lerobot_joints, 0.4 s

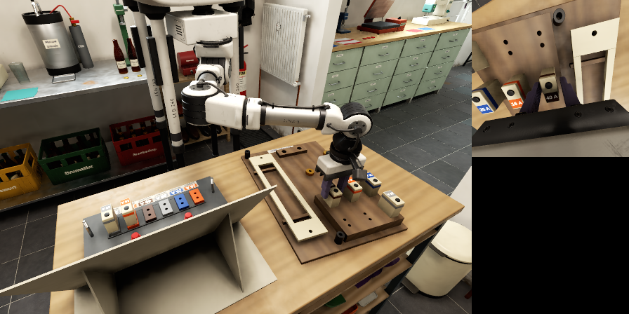R joints 38 94 -91 90 95 -89 64, 796 66 79, 0 1 -100, -22 -97 -1, 38. Torso joints 661. Base. Camera 1094 -418 579, -69 41 -60, 51 86 -1
{"j1.pos": 38.3, "j2.pos": 94.2, "j3.pos": -91.1, "j4.pos": 89.7, "j5.pos": 94.6, "j6.pos": -88.7, "j7.pos": 64.2, "grip.pos": 35, "t1.pos": 660.9, "forward.pos": 0.0, "left.pos": 0.0, "turn_left.pos": 0.0}

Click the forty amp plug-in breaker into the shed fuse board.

{"j1.pos": 38.3, "j2.pos": 94.2, "j3.pos": -91.1, "j4.pos": 89.6, "j5.pos": 94.6, "j6.pos": -88.7, "j7.pos": 64.1, "grip.pos": 0, "t1.pos": 660.9, "forward.pos": -0.1, "left.pos": -0.1, "turn_left.pos": 0.0}
